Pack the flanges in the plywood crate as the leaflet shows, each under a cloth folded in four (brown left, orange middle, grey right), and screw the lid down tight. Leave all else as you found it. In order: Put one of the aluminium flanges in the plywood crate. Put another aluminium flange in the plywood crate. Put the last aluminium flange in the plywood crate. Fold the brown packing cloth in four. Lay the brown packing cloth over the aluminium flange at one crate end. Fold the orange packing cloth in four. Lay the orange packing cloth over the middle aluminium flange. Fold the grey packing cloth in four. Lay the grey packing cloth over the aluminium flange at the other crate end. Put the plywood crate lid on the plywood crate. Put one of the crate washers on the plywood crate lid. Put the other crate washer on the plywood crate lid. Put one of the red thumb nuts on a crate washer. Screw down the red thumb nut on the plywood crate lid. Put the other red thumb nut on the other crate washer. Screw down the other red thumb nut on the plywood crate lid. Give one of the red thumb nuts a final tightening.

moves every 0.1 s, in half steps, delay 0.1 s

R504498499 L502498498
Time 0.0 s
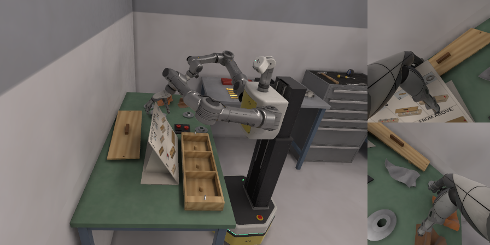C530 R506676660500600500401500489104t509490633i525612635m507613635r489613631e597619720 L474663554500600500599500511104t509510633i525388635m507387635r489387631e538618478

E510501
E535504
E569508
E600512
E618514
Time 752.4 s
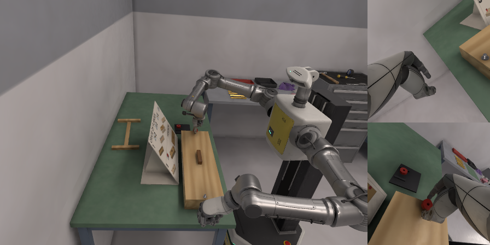C530 R533695560499600500517501598019t515526634i516577635m507547580r489543571e556627612 L538691389500600500600500502014t515471634i516428635m507453580r489457571e647635367

Rt501504500i500495500
Rt501504500i500495500
Rt500499500i500495500
Rt500500499i500499500
Rt500505499i500495499r500500499
Rt501510498i501491497m500500497r500500497
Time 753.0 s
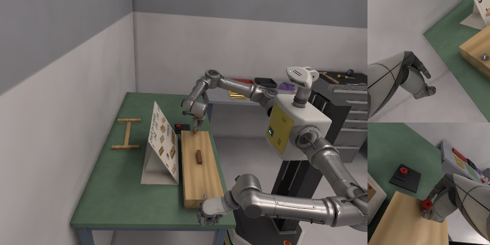C530 R533695560499600500517501598015t515528634i516571636m507547580r489543571e556627612 L538691389500600500600500502014t515471634i516428635m507453580r489457571e647635367

Rt501512498i502489497
Rt501511498m500500496r500500497
Rt501512497i502489497m500500497r500500497
Rt501511497i501489497m500500497r500500497
Rt501511497m500500497r500500497
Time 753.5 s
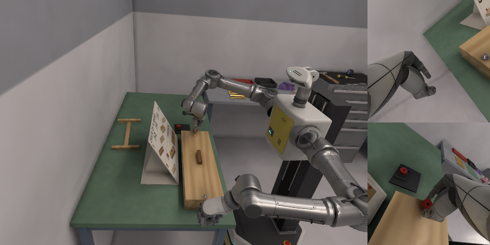C530 R533695560499600500517501598013t515530634i517570635m507547575r489543566e556627612 L538691389500600500600500502014t515471634i516428635m507453580r489457571e647635367

Rt501511497m500500497r500501497
Rt501511498m500500497r500501497
Rt501511498m500500497r500501497
Rt501511497m500500497
Rt501511497m500501497r500501498
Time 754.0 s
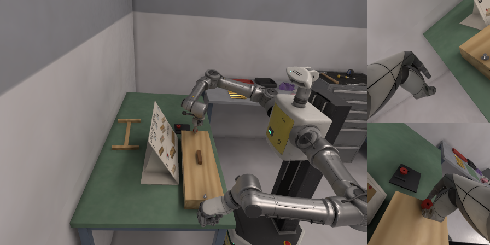C530 R533695560499600500517501598013t515529634i517570635m507547570r489545562e556627612 L538691389500600500600500502014t515471634i516428635m507453580r489457571e647635367

R502500502500508500500t501511497
R502500502500536500500t501511497m500501499r499502499
R502498500500566502500t501511497m500501499
R502500500500578502500t501511497
R502500502498580500500t501511498
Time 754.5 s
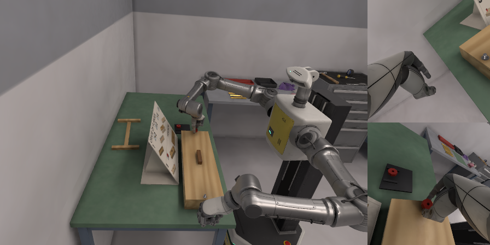C530 R533695560498600500555501584014t515530634i516571635m507549568r489547560e555631611 L538691389500600500600500502014t515471634i516428635m507453580r489457571e647635367

R502498502498580500500
R502500500498580500500
R500500500498580500500
R500500502498578500500t501511497
R502500502498578500500t501510497
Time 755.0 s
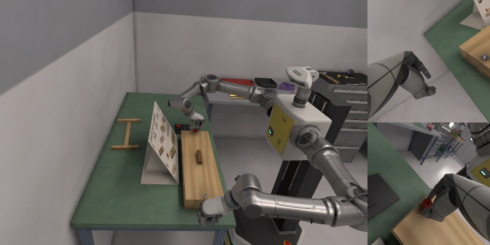C530 R533695560499600501597501524013t515530634i517571635m507549567r488547560e557637617 L538690389500600500600500502014t515471634i516428635m507453580r489457571e647635367

R502500502498580500500t501510498
R500500502498580500500t501510498
R500498502498580500500t501510498
R502498502498580500500t500510498
R502498502498580502500t500510498
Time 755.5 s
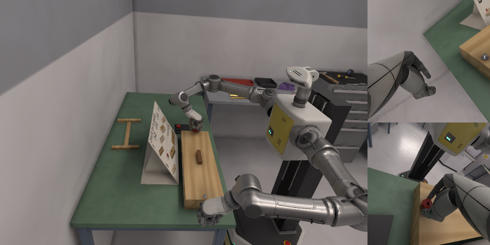C530 R533695560500600502587501451014t515530634i517571635m507549567r488547560e564640630 L538691389500600500600500502014t515471634i516428635m507453580r489457571e647635367

R502498504498580502500t501511497
R502500504498580502500t501511497
R500498502498578502500t501511497
R502498502498578502500t501510498
R502500504498580502500t500510498
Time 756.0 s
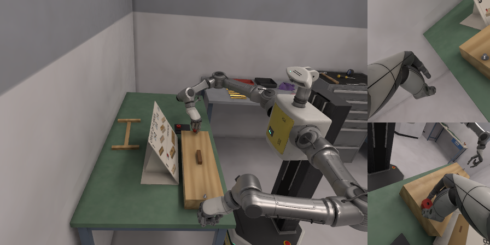C530 R533695560501600502531502405014t515530634i517571635m507549567r488547560e576638646 L538691389500600500600500502014t515471634i516428635m507453580r489457571e647635367

R502498504498580502500t501510498
R502498502498572502500t500510497
R502498502498542502500t500510497
R502498502498514502500t501511497
Rt501511498
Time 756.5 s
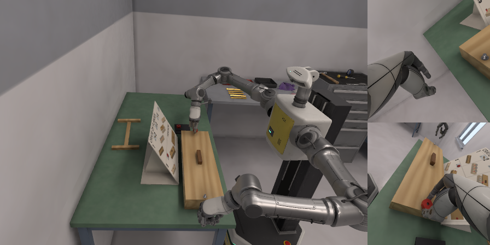C530 R533695560502600501482501402014t515530634i517571635m507549567r488547560e584632653 L538691389500600500600500502014t515471634i516428635m507453580r489457571e647635367

Rt501511498
R502498502500500500500t500507498i501492498
Rt500502499i500498499
Rt500499500i500501500
hold
Rt500499500
Rt500499500i500501500
Rt499497500i500503500
Ri500503500
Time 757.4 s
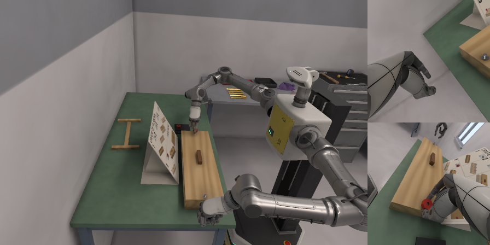C530 R533695560502600501482501402018t515527634i516574635m507549567r488547560e584632653 L538691389500600500600500502014t515471634i516428635m507453580r489457571e647635367

Rm500499503r500499502
Ri500501500m500498507r501498506
Rm500498508r501497507
Rm500499508r500498507
Rm500500503r500499505
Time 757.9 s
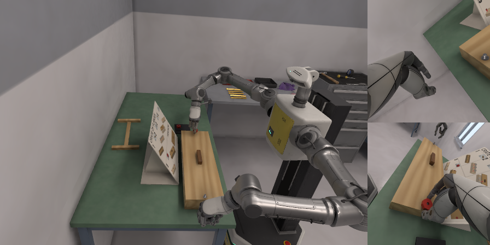C530 R533695560502600501482501402020t514525634i517576636m507546576r489544567e584632653 L538691389500600500600500502014t515471634i516428635m507453580r489457571e647635367

Rm500500502
Rm500500502r500500502
hold
R502500500500494500500m500501502
R502500500500472500500
R502498500500450500500m500501501
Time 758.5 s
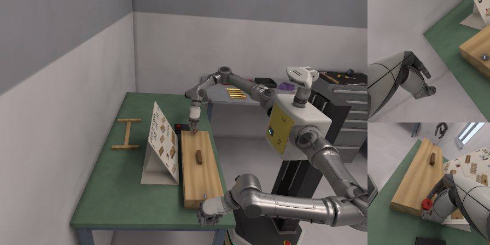C530 R533695560502600501486501401020t514525634i517576636m507547579r489544571e583634652 L538690389500600500600500502014t515471634i516428635m507453580r489457571e647635367

R502498500500440500500
R502500502500438500500
R502498502500438500500
R502498500502438500500
R502498500502436500500
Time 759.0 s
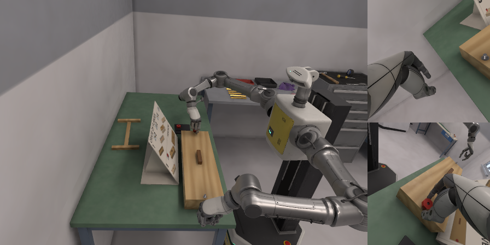C530 R533695560501600501541500409020t514525634i517576636m507547580r489544571e574640643 L538691389500600500600500502014t515471634i516428635m507453580r489457571e647635367

R502500500502436500500
R502500500502438500500
R502498500502438500500
R502498502502438500500
R502498502502438500500
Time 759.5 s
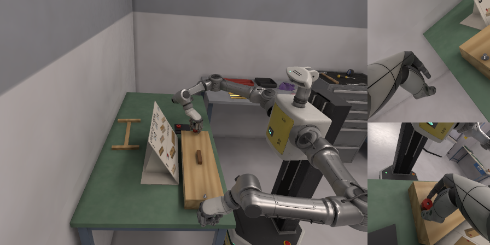C530 R533695560500600501585501447020t514525634i517576636m507547580r489544571e565641631 L538691389500600500600500502014t515471634i516428635m507453580r489457571e647635367

R502498500502438500500
R502498500502438500500
R502498500504436500500
R502500502504438500500
R502498502502438500500
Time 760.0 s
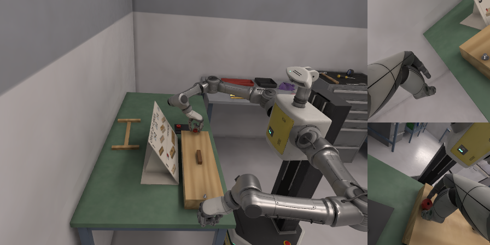C530 R533695560499600501600501502020t514525634i517576636m507547580r489544571e558640620 L538691389500600500600500502014t515471634i516428635m507453580r489457571e647635367

R502498502502438502500
R502498502502438502500
R502500502502438502500
R502498502502438500500
R502498502502438500500
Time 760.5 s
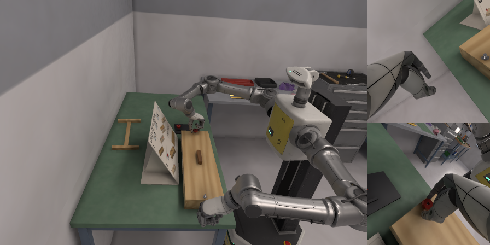C530 R533695560498600500583501556020t514525634i517576636m507547580r489544571e556635613 L538691389500600500600500502014t515471634i516428635m507453580r489457571e647635367

R502498502502438502500
R502498502500438502500
R502498502500438500500
R502498504500438500500
R504498502500444500500
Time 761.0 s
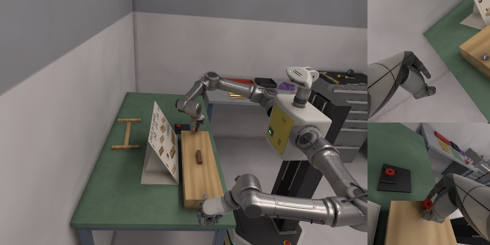C530 R533695560498600500537501593020t514525634i517576636m507547580r489544571e556628611 L538691389500600500600500502014t515471634i516428635m507453580r489457571e647635367

R504498502500468502500
R502498502502490502500
hold
hold
hold
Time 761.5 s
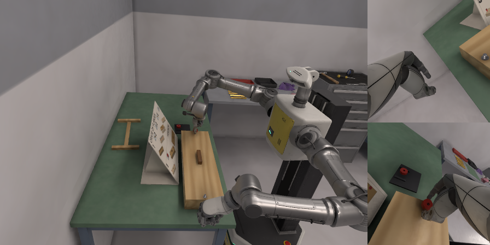C530 R533695560498600500518500598020t514525634i517576636m507547580r489544571e556627612 L538691389500600500600500502014t515471634i516428635m507453580r489457571e647635367

R502498502
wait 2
Rt500502500i499498500
Rt501505500i500495500
Ri500495500
Rt501504500i500494500
Rt500499500i500494500
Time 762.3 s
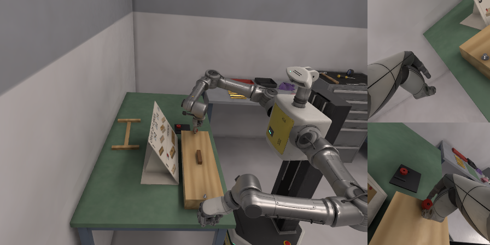C530 R533695560498600500518500598015t515528634i516573636m507547580r489544571e556627612 L538691389500600500600500502014t515471634i516428635m507453580r489457571e647635367

Rt500503499i500496499
Rt501507498i501493497m500500498r500500498
Rt501512497i502489496m500500496r500500497
Rt501512497r500500497
Rt501511497m500500497r500500497
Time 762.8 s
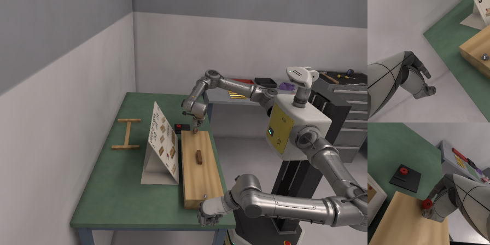C530 R533695560498600500518500598013t515530634i517571635m507547577r489544568e556627612 L538691389500600500600500502014t515471634i516428635m507453580r489457571e647635367

Rt501511497m500500497r500500497
Rt501511498m500500497r500500497
Rt501511498m500500497r500501497
Rt501511498m500500497r500501497
hold
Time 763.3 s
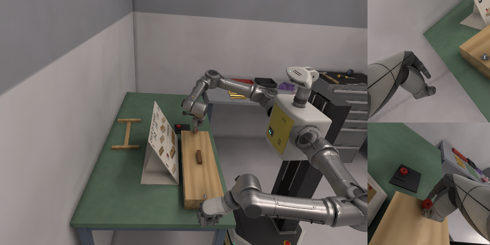C530 R533695560498600500518500598013t515530634i517571635m507547572r489544564e556627612 L538691389500600500600500502014t515471634i516428635m507453580r489457571e647635367

Rt501511497m500500497r500501497
Rt501511497m500500497
hold
Rt501511497m500501498r500501499
Rt501511497
R502498502498508500500t501511497
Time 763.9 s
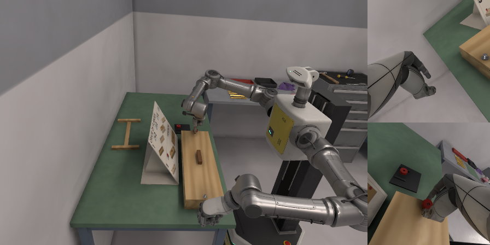C530 R533695560498600500518500598013t515530634i517571635m507548568r489546560e556627612 L538691389500600500600500502014t515471634i516428635m507453580r489457571e647635367

R502498502498536500500t501511497
R502498502500564500500t501511497
R502498502500578500500t501511497
R502498502500580500500t501511497
R502498502498580500500t501511498
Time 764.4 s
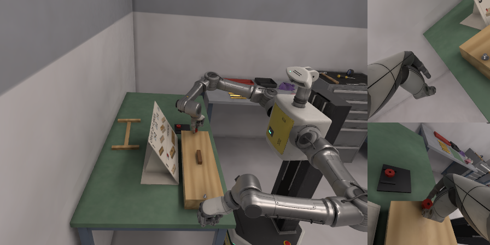C530 R533695560498600501561501579014t515530634i517571635m507548567r489546560e555632612 L538691389500600500600500502014t515471634i516428635m507453580r489457571e647635367

R502500502498580500500
R502500502498582500500
R502500502500582500500
R502500502498580500500
R502500502498580500500
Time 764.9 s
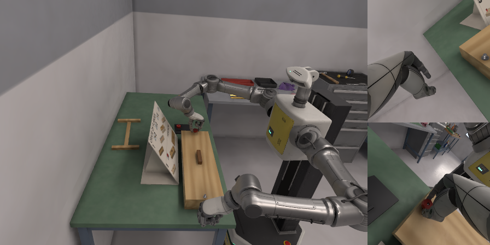C530 R533695560499600502599501516013t515530634i517571635m507548567r489546560e558638619 L538691389500600500600500502014t515471634i516428635m507453580r489457571e647635367

R502500502498580500500
R502500502498580500500
R502500502498580502500
R502500502498580502500
R502500502498582500500
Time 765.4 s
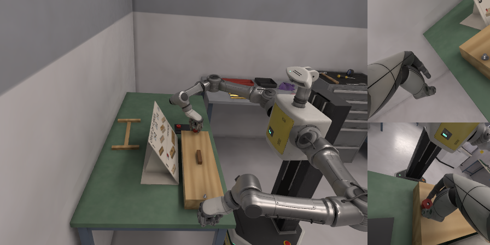C530 R533696560500600503584502445013t515530634i517571635m507548567r489546560e566640634 L538691389500600500600500502014t515471634i516428635m507453580r489457571e647635367

R502500502496582500500
R502498502498580502500
R502500502498580502500
R502500502498580502500
R502498502498580502500
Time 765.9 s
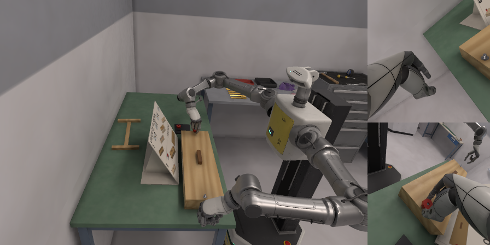C530 R533696560502600503524502403013t515530634i517571635m507548567r489546560e578637648 L538691389500600500600500502014t515471634i516428635m507453580r489457571e647635367

R502498502498572502500
R502498502496544502500
hold
hold
hold
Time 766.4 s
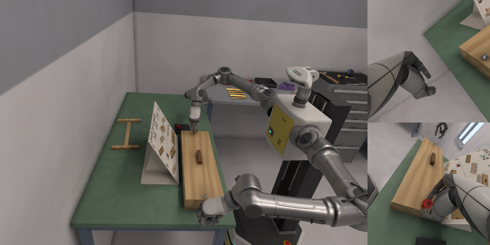C530 R533696560502600500482501402014t515530634i517571635m507548567r489546560e584633653 L538691389500600500600500502014t515471634i516428635m507453580r489457571e647635367

R502498502500500500500t501508498i501492498
Rt500502500i500498500
Rt500499500i500501500
hold
Rt500499500
Rt500499500i500501500
Rt499497500i500503500
hold
Rt500497500m500499503r500499502
Rm500499506r500499506
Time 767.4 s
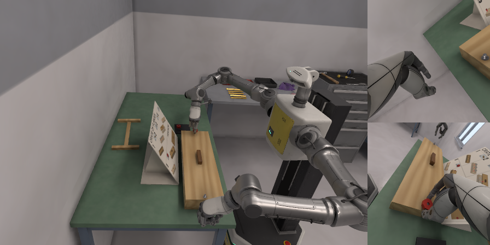C530 R533695560502600500482501402020t514526634i517575635m507548568r489546560e584633653 L538691389500600500600500502014t515471634i516428635m507453580r489457571e647635367

Rm500500507r500497507
Rm500500507r500498507
Rm499500506r500499505
Ri499501500m499499505
Rm500500502r500500502
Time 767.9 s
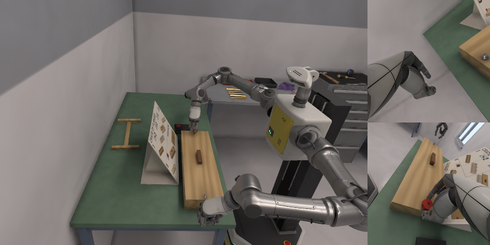C530 R533695560502600500482501402021t514525634i517576635m507547578r489543570e584633653 L538691389500600500600500502014t515471634i516428635m507453580r489457571e647635367

Rm500500502
R502500500500494500500
R502500500500472500500
R502498500500450500500
R500498500500440500500
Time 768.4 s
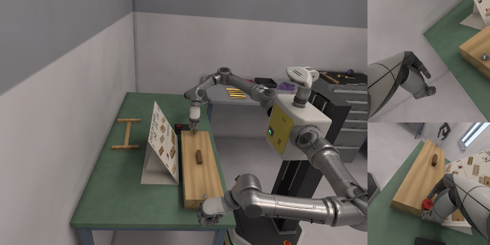C530 R533695560502600501496501400021t514525634i516577635m507547580r489543571e581636650 L538690389500600500600500502014t515471634i516428635m507453580r489457571e647635367

R500500500500438500500
R502500500500438500500
R502498500502438500500
R502498502502438500500
R502498502502438500500
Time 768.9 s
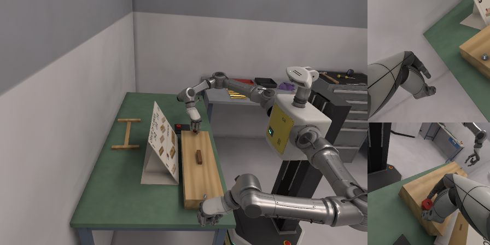C530 R533695560501600501552501414021t514525634i516577635m507547580r489543571e572641641 L538690389500600500600500502014t515471634i516428635m507453580r489457571e647635367

R502500502502438500500
R502498500502438500500
R502498500502438500500
R502498500502438500500
R502500502504438500500
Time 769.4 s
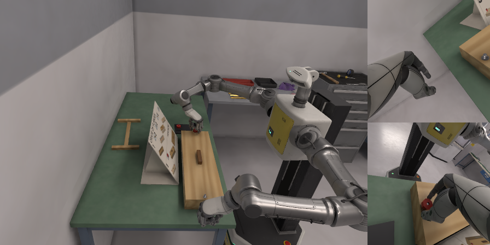C530 R533695560500600501590501457021t514525634i516577635m507547580r489543571e563641629 L538691389500600500600500502014t515471634i516428635m507453580r489457571e647635367

R502500502504436500500
R502498500502438500500
R504498500502438500500
R504498502502438500500
R502500502502438502500
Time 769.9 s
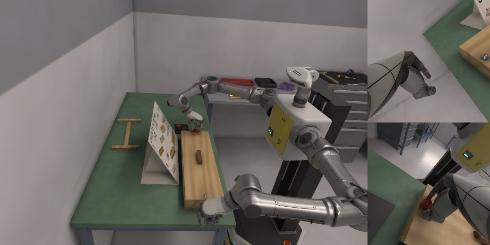C530 R533695560499600501599501514021t514525634i516577635m507547580r489543571e557639618 L538691389500600500600500502014t515471634i516428635m507453580r489457571e647635367

R502498502502438502500
R502498504502438502500
R502498502502438500500
R502500502502438500500
R502498502502438502500
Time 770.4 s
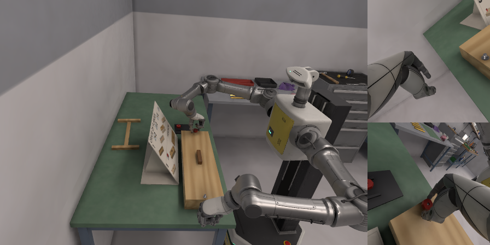C530 R533696560498600500575501566021t514525634i516577635m507547580r489543571e555633612 L538691389500600500600500502014t515471634i516428635m507453580r489457571e647635367

R502498502500438502500
R502498502500438500500
R502498502502438500500
R502498502502444502500
R502498502500468500500
